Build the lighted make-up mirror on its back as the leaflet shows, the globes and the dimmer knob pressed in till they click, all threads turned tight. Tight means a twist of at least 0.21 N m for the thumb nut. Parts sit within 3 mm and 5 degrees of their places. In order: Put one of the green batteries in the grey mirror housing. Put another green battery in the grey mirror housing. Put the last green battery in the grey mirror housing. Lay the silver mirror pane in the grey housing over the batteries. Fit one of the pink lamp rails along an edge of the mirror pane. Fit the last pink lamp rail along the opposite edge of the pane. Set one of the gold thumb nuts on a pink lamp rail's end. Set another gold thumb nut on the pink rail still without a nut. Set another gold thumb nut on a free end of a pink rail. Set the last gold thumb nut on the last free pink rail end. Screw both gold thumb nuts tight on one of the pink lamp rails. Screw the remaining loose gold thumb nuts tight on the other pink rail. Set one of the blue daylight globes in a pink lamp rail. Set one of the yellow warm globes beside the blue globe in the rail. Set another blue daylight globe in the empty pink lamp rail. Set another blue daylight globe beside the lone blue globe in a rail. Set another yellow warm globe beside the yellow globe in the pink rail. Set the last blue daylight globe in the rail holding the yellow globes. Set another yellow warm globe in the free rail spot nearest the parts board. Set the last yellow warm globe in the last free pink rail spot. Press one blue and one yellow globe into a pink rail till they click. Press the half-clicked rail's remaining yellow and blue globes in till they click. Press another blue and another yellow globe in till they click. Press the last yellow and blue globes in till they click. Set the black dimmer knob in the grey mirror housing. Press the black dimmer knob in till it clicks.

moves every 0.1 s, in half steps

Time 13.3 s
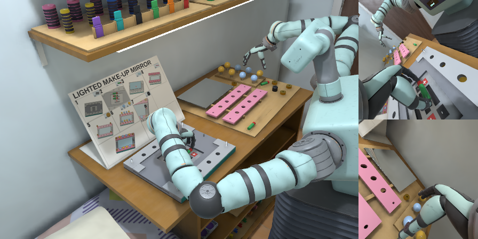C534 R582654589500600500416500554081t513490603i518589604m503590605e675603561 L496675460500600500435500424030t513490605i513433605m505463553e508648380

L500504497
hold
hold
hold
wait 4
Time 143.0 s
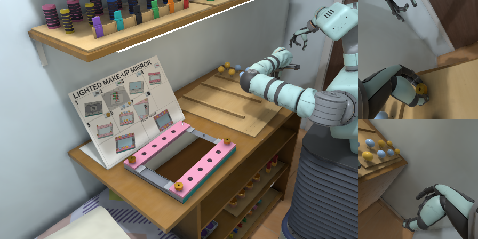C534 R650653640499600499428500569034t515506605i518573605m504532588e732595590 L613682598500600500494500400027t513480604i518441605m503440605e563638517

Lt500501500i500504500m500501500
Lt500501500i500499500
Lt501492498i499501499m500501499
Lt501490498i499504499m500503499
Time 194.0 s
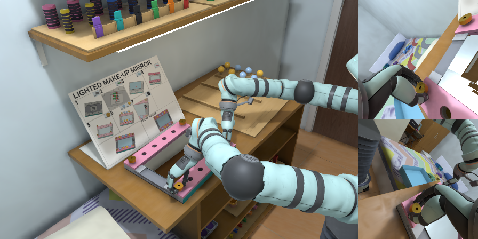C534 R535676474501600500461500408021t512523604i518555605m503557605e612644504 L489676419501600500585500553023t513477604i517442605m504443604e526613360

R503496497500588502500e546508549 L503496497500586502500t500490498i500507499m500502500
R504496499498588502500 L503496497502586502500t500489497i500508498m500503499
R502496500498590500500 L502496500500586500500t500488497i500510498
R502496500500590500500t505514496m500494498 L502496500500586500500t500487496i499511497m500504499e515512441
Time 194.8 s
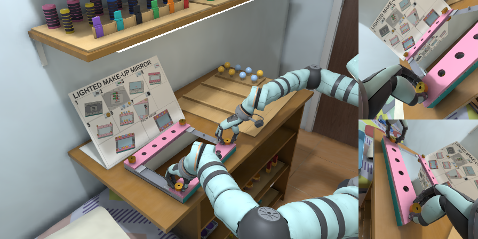C534 R534676473500600499402500519020t512523604i519555605m503557605e620632512 L489676419500600499573499432021t513476604i517441605m503443605e530619333

R502496502502590500500 L502496502500586500500
R502496502502590500500 L504496501500586500500
R504496501502590500500 L504496501502584500500
R504496501502590500500 L504496501502584500500
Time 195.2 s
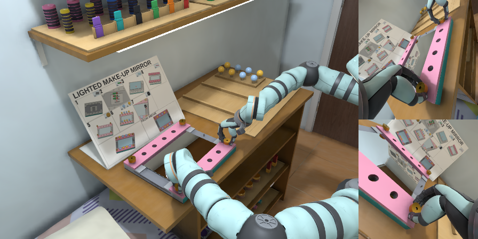C534 R534676474500600499436500577020t513523604i519555605m503557605e610623500 L489676419500600500517500402021t512476604i517442605m503444605e529623334

R504496501502590500500 L507496503500586502500
R504496501502590500500 L507496503500586502500e473526563
R504496501502572500500 L507496503500570500500
R504496501502536500500 L507496503500536500500
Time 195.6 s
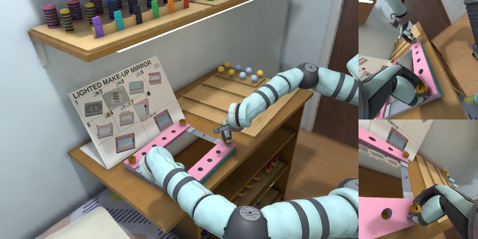C534 R534676474500600500494500600020t514523604i519555605m503556605e602617483 L488676419500600501458501409021t512476604i517442605m503444605e525628344

hold
hold
R504496501500494500500t502512497i498492498m500496499 L506496501498496500500t502488497i500508498
R504496501498484500500t501505499i499497499m500499499 L506496501498486500500t501495499i500503499m500501499
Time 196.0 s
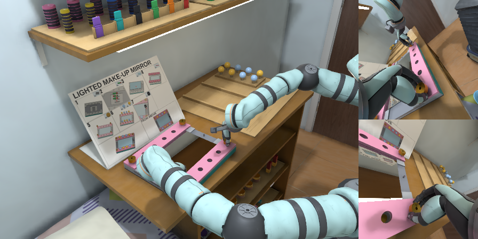C534 R534676474500600501498499600020t514523604i519555605m503556605e601617482 L488676419500600501455501411021t512477604i517443605m503444605e525628345

R506496499498450500500t500499500i500501500m500501500 L506496501498452500500t500501500i500499500m500499500
R506498499500414500500i501501500 L506496501498416500500
R506498499500394500500t499498500i501501500m500502500 L504496499498398500500t501501500i500498500m500498500
R504496499498388500500t499498500i500501500m500503500 L502496500498392502500t501501500i500497500m500497500
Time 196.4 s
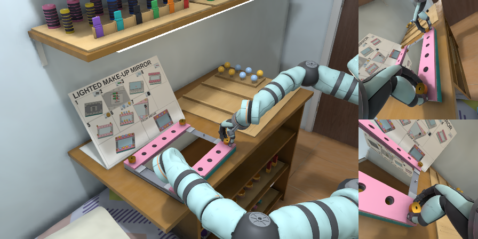C534 R534676474501600500452500588024t515521604i519558606m503557605e609622498 L489676419500600499498499400024t511479604i517442605m503443605e529624335

R504496499498388500500t499497500i500502500m500504500 L502496502500394502500t501503500i500497500m500496500
R504498499498388500500 L504496501502396502500m500498500
R504498499498388502500i500501499m500501500 L504496501502396502500i500499500m500499500
R504496501498386502500i500501500 L502494502500392502500t501502500m500499500
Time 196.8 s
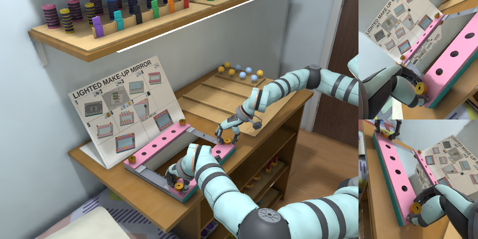C534 R535676473501600500401501510030t514519604i519560605m503561605e620634512 L489676419501600500578499437030t512482604i517438605m503440605e530619334

R503496503498386500500t499499500i499501500 L502494502500390502500
R503498503498386500500 L502496500498392502500e480482583
R502498502498386500500t499499500 L504496499498392500500
R502496502498386500500m500501500 L504494501498390500500
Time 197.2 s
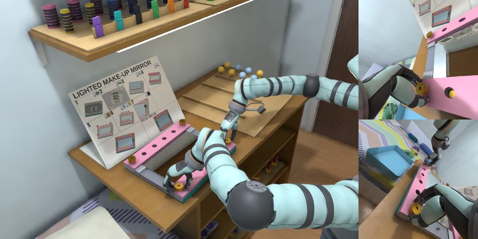C534 R535676474501600500428501430031t513518604i518561605m503561605e619643511 L489676419501600501599499516032t513483604i517438605m503439605e526615350

R504496499498384500500 L504496499498390500500
R504496499500390502500 L504494499496398501500
R503496497500430502500 L504494499496434501500
R505496497502474502500 L506494501498476500500
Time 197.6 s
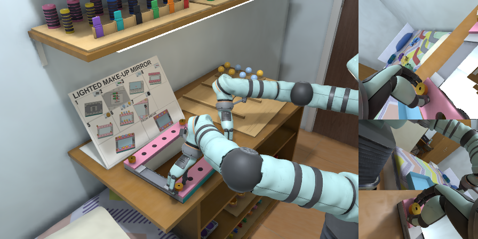C534 R535676474500600498494498400032t513518604i518561605m503562605e605641495 L489676419500600500565500576032t513483604i517438605m503439605e527611368

L506494501
R506496501502500500500
hold
hold
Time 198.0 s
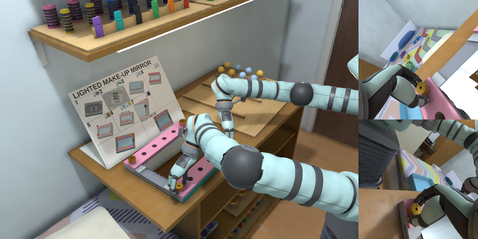C534 R535676474500600500497500400032t513518604i518561605m503562605e605640494 L489676419500600500564500577032t513483604i517438605m503439605e527611369

hold
hold
Rt500504500i500495500m500496500 Lt500495500i500505500m501504500
hold
Ri500495500m500496500 Lm500504501
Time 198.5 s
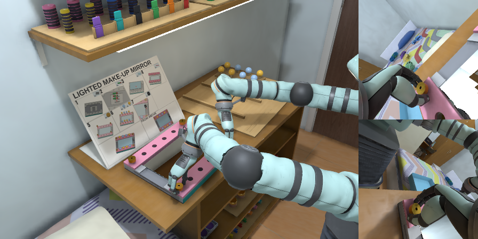C534 R535676474500600500496500400026t513520604i518558605m503559605e605640494 L489676419500600500564500577026t513480604i517441605m504441605e527611369

Rt500500501i500499500m501500500 Lt501500500i500501500m500499501
Rt500505499i499496499m500499500 Lt500496499i500503499m500499500
Rt501508498i499494498 Lt501491498i500506498m500501499
R506498499500518500500t500506499i500496499 L502496500500516500500t501489497i500508498
R504498499500554500500t500507499i500494499m500498500 L502496500500550500500t501489497i500508498m500503499
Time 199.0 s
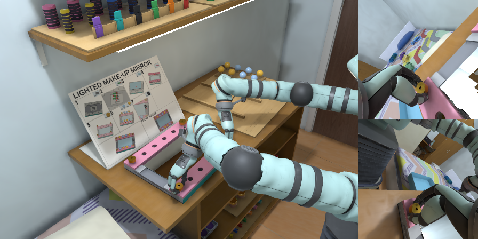C534 R535676474500600500491500400023t513521604i518556605m503558605e606641496 L489676419500600500568500573023t513478604i517442605m503442605e527611368

R504496499500580500500 L502496500500576500500m500503499
R504496499500588500500t501509498i499493498m500497499 L502496500500584500500t501488497i500509498
R502498500498588502500t502510498i499492498 L502496500500586500500t501490498
R500498500498588502500t502511497i499492498m500496499 L502496500502586500500t500491498i500508499m500502500e506520429
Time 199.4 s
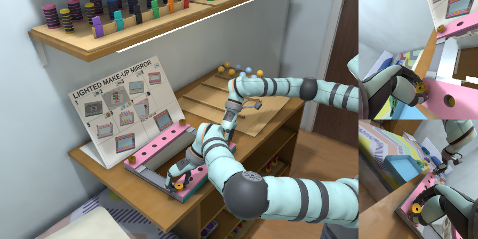C534 R535676473500600501433501426022t512522604i518555605m503557605e618644510 L489676419500600499598500520022t513477604i518442605m503443604e526616351

R500496502498590500500t502513497i499491498m500496499 L502496500502586500500t501490497i500509498
R502496502500590500500t502514496i499490497 L502496500500586500500t501488496i500510497m500503499
R502498502500588500500t502514496m501495498 L502498502500586500500t501486496i500511497
R500498502500588502500t501512496 L502498502500586500500
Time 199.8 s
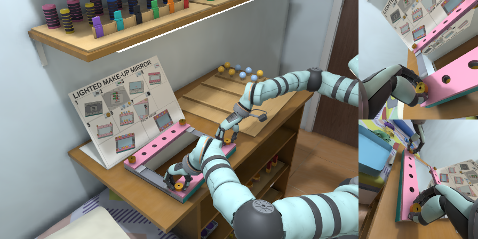C534 R535676473501600500401501485020t513524604i518555605m503557605e622635513 L489676419500600499590500456021t513477604i518443605m503444604e529619337

R501498504500590502500t501511497 L502496502500586500500t501487497i499509498
R503496503500590500500 L502496502502586500500t501490498i499508498
R503496503500590500500t501513496 L502496502502586500500t501489498i499509498
R503498503500590500500 L502496502500586500500t502487496i500510497m501503499
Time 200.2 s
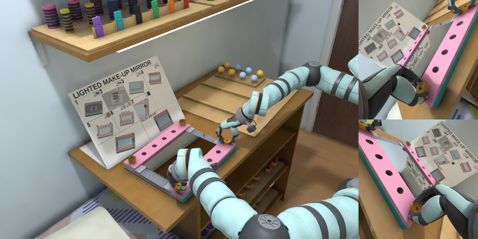C534 R534676473500600500414500551021t514523604i518556605m504557605e615627507 L489676419500600500544500410021t513477604i517443605m503444604e530622332

R503496503500590500500 L503496503500586500500t501485495i500511497e480524531
R505496503502590498500 L505496503500586500500
R505498503502590498500 L505496503500588502500
R505496503500590500500 L505496503500588502500
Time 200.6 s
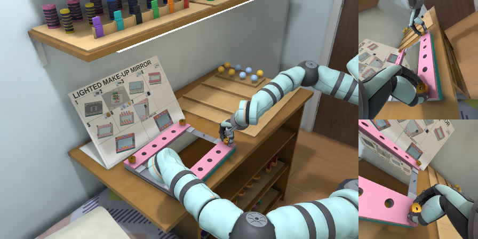C534 R534676474500600500466500594021t514522604i518555605m504556605e605619491 L488676419500600500480500402021t513477604i518443605m504444604e526627340

R506496501500572500500 L507496503500570500500
R506496501500536500500 L507496503500536500500
R506496501500510500500
hold
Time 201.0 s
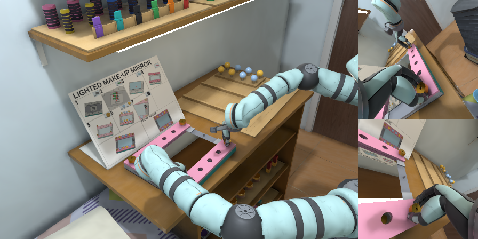C534 R534676474499600501499499600021t514522604i518555605m504556605e601617482 L488676419500600501450501414021t513477604i518443605m504444604e524630347

Rt499515496m500497499
R506496499500498498500t499508498i500494498m500498499 Lt501491498i500506499m500502500
R506496499500494498500t500501500i500499500m500499500 L507496503498496500500t500499500i500501500m500501500e499514504
R506498501498472500500t500499500i500501500m500501500 L506496501498474500500t500501500i500499500m500499500e503514485
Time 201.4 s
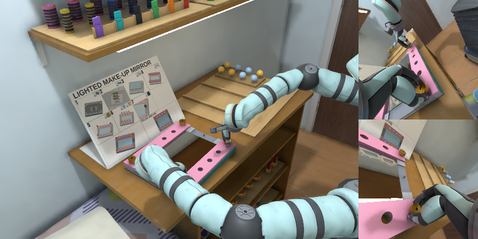C534 R534676474500600501497499600022t514522604i518555605m504557605e601617482 L488676419500600501451501413022t513479604i518443605m504444605e524631346

R506498499498432498500t500498500i500502500m500502500 L506496501496436501500t500501500i500498500m500498500
R508498498498402498500t499498500i500502500m500503500 L504496501496406501500t500501500i500497500m500497500
R506498499498390500500t499498500i500503500m500503500 L504496499500396500500t501502500i500497500m500497500
R504498499498386500500t500498500i500503500 L504496499500394502500
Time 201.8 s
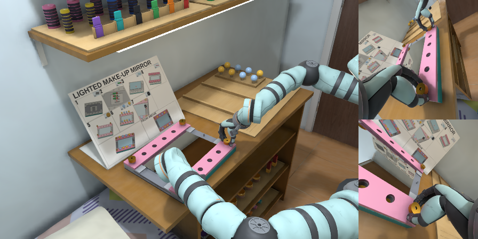C534 R534676474500600500437500577027t514519604i518559605m504559605e610623500 L489676419500600499512499401027t512481604i518440605m504442605e528627335

R503496497498388500500 L504498499500394502500
R504496499498388500500i500502500 L502496500502394500500t500501500m500498500
R504498499500386500500t499499500m500501500 L502496500502392500500
R504496501498384500500 L502496502500390502500
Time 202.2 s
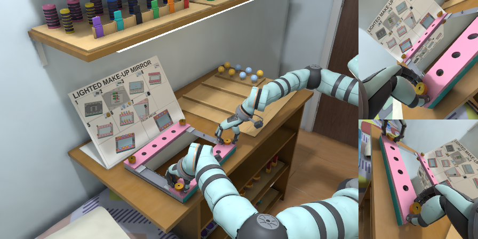C534 R535676473501600501400501503030t514518604i518561605m504560605e621634512 L489676419501600500581499441030t513482604i518439605m504440604e529622334

R505496503498384500500 L502496502498390502500t500501500i500499500m500499501
R503496503497384503500 L500496500498390500500
R502496502496384501500 L500496500498388500500e480478601
R502496500498386500500 L502496500496390501500
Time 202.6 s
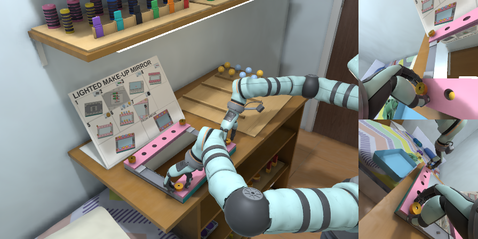C534 R535676474501600500435501424031t513517604i518561605m504561605e618643510 L489676419501600501598499521032t513483604i518439605m504439605e525619350

R502496500498388502500 L504494499496392501500e496470610
R504496499498404502500 L504494499498408500500e506462599
R505496497500446502500m500501500 L504494499498448500500
hold
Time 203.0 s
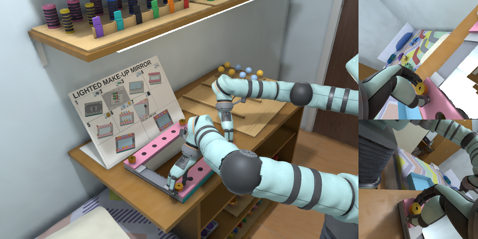C534 R535676474500600499496499400031t513517604i518561605m504561605e605641495 L489676419500600501566499575032t513483604i518438605m504438605e526612367

R506494499502498500500
L504494501
hold
Rt500504500i500496500m500497500 Lt500496500i499504500m500504500
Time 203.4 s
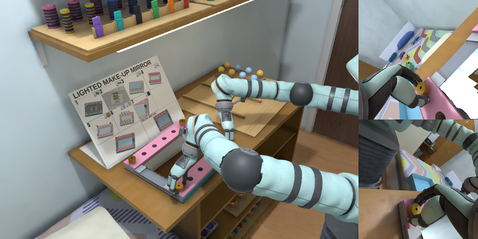C534 R535676474500600499497499400032t513517604i518561605m504562605e605641494 L489676419500600500565500576032t513483604i518438605m504438605e526612368

Rt500505500i500495500m500496500 Lt500495500i499505500m500505500
Ri500495500 Lm500505500
Rt499503500m500496500 Lt500501500i500501500m500501500
Rt500504499i499497499m499500500 Lt500497499i500503499m500501499
Rt500508498i499495499m500499500 Lt501491498i500507498m500502499
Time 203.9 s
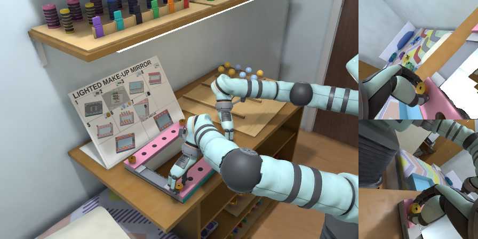C534 R535676474500600500497500400024t513521604i518556605m503558605e605641494 L489676419500600500566500576024t513479604i518441605m504443605e526612368

Rt501509497i499494498 Lt501485496i500511497m500504498
Rm500499499
R504496499500512500500t500510498i500492498m500497499 L502496500500510500500t501487496i500511497m500505498
R504496499500548500500t500511498 L502496500500542500500i499512497m500505499
R503496497500580500500 L503496497500572500500
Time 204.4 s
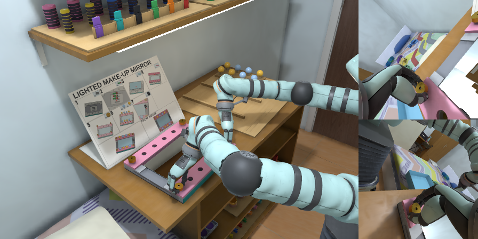C534 R535676474500600500480500402022t513522604i518556605m504557604e609642500 L489676419501600500576500565021t513477604i518443605m504445604e526613364

R503496497500592500500t501513497i499491498 L503496497500584500500t501489497i499510498m500503499
R503498497500596500500t502515496m500496499 L503496497500586500500t500487497i499511497m500504499
R503498497500594502500t503516495i499490497e539492538 L503496497502586500500
R502496498498592502500 L504496499502586500500i500512497
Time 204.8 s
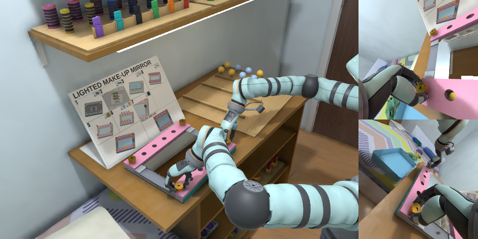C534 R535676473500600501420501440021t512523604i518555605m503557605e620642512 L489676419501600500600499506021t514477604i517442605m503445605e526618347

R502498498498594500500 L504496499500584500500t499487496
R502498498498594500500 L502498500502584500500
R502496500500594500500 L502498500502586500500
R500496500500594500500 L504496499502586500500
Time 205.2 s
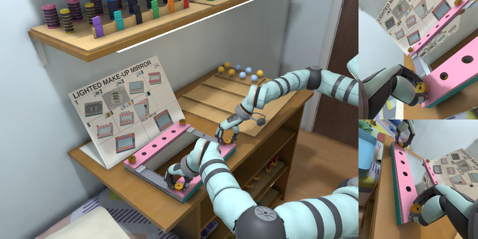C534 R534676473500600500400500507021t511524604i518555605m503558605e621633512 L489676419500600499583500444020t513476604i518442605m503444605e530621335

R500496502500596500500 L504496499502586500500e507506486
R503496503500596500500t506514496m500494498 L502496502502584500500
R503496503502596500500 L502496502502584500500
R503496503502594500500 L504496501500586500500
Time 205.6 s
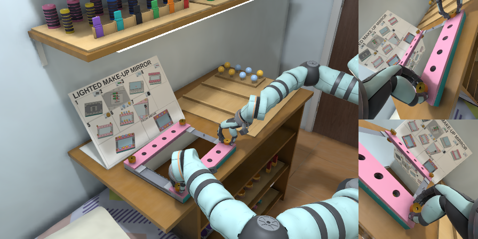C534 R534676473500600500430500571021t512524604i518555605m503558605e611624501 L489676419500600500532500405020t513476604i518442605m503444605e530623332

R502496502500594500500 L504496501500586500500
R504496501500584500500 L504496501502576500500t500488497i499511497
R504496501502548500500 L504496501502542500500t499492498i499508498m501503499
L507496503500512500500
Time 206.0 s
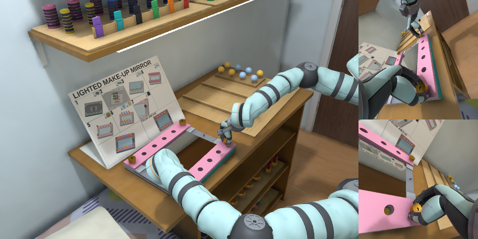C534 R533676473500600501478500598019t514524604i518554605m503558605e603618487 L488676419501600501481501402020t515477604i518442605m503445605e527628339

Lt497490497i499509497
Lt497487496i499510497m501503498
Rt501509498i499494498m500496499 Lt498491498i500506498m500502499
R511496502498496500500t500502500i500499500m500499500 L506494499498496502500t500498500i500501500m500501500
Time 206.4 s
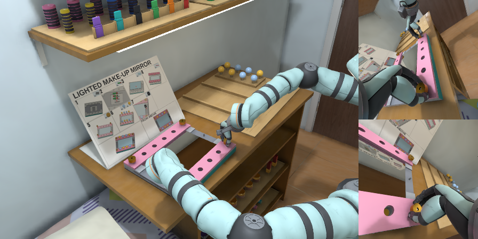C534 R533676473500600501479499598019t514524604i519554605m503558605e603618487 L489676419500600500481501402021t514477604i517443605m504445605e527628339

R511496502498482500500t500499500i500501500m500501500 L506494499498490502500t500501500i500499500m500499500
R509496502500448500500t500499500i500501500m500502500 L506496501500486500500t500502500i500499500m500499500
R509498502500418500500t499498500i499501500m500503500 L506496501500482500500t500502500i500498500m500498500
R509498502498404500500t499498500i499502500m500503500 L504496501500478500500t501502500i500497500m500498500
